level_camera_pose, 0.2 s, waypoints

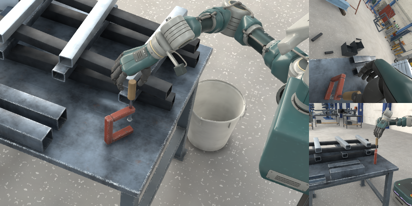R 18 1009 1015, -10 98 18, -95 -3 -32, 42, tips 15 18 125, 21 75 126, 4 75 126, -12 76 121, -28 78 109. Camera 1923, 6 73 68, 100 -9 0
R505752504490598518405497468042t500500500i500500500m500500500r500500500l500500500

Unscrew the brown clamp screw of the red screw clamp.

R505751509496600507404498471042
